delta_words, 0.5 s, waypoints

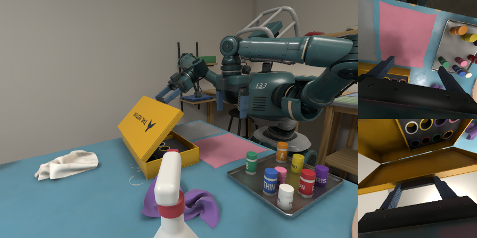R -72 130 725, -76 51 -40, 47 0 -88, 80. L 169 168 624, 0 100 0, 42 0 -91, 110. Base. Camera 338, -2 29 96, 100 6 0

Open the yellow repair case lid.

R left 30 up 23 near 16 tipnear 1 tipleft 1 close 5 L left 1 tipaway 0
